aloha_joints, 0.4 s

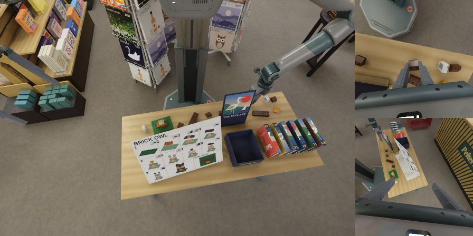R joints 93 60 -79 77 -61 86 -61, 661 -386 555, 10 56 -82, 99 -17 0, 128. L joints 31 73 -97 120 -147 51 -75, 252 416 43, 0 0 -100, -58 82 0, 31. Torso joints 918. Base. Camera 863 59 910, -46 -10 -88, -12 99 -5
[0.546, 1.270, -1.684, 2.090, -2.571, 0.889, -1.302, 0.24, 1.626, 1.052, -1.386, 1.350, -1.062, 1.509, -1.057, 1.00, 0.918, 0.000, 0.000, 0.000]

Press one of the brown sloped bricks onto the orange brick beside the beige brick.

[0.631, 1.005, -1.712, 2.213, -2.598, 1.217, -1.484, 0.16, 1.626, 1.052, -1.386, 1.351, -1.062, 1.509, -1.057, 1.00, 0.918, 0.000, 0.000, 0.000]
